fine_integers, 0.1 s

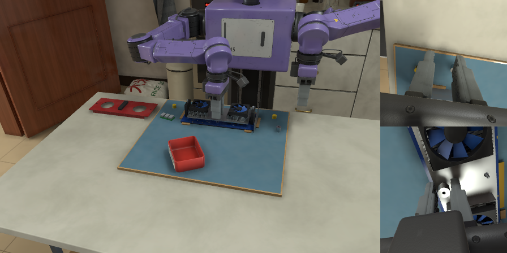R 468 -37 51, 0 0 -100, -100 10 0, 21. L 438 223 115, 0 0 -100, 100 0 0, 27. Base. Camera 1385 177 610, -79 -27 -54, -29 95 -5
46818,-3702,5094,21092,-23267,46,2068,43833,22304,11523,22204,22195,19,2681,0,0,0

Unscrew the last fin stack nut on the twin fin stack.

46756,-3704,5053,14716,-27732,37,2068,43845,22302,11537,22192,22219,11,2681,-5,0,-2
